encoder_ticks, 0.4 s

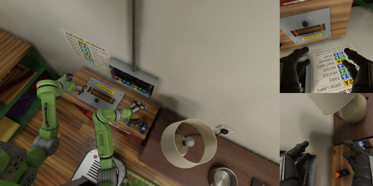R joints -35 -12 48 78 -21 -120 -108, 541 -144 1051, 56 -68 -48, -69 -7 -72, 91, tips 18 -53 147, 18 54 147, -18 53 147, -18 -54 146. L joints 11 -25 72 94 50 -134 -63, 512 282 1116, 56 11 -82, 14 97 22, 91, tips 18 53 146, 18 -53 147, -18 -53 147, -18 54 147. Torso joints 763. Base. Camera 296 -211 1972, 36 14 -92, 45 -89 4
1651,1916,2599,2933,1809,677,817,91,18,-53,147,18,54,147,-18,53,147,-18,-54,146,2173,1759,2863,3119,2616,520,1331,91,18,53,146,18,-53,147,-18,-53,147,-18,54,147,763,0,0,2048

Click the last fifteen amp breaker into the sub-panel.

1708,1908,2639,2909,1992,544,744,91,18,-53,147,18,54,147,-18,53,147,-18,-54,146,2173,1759,2863,3119,2616,520,1332,91,18,53,146,18,-54,147,-18,-52,146,-18,53,146,763,0,0,2048
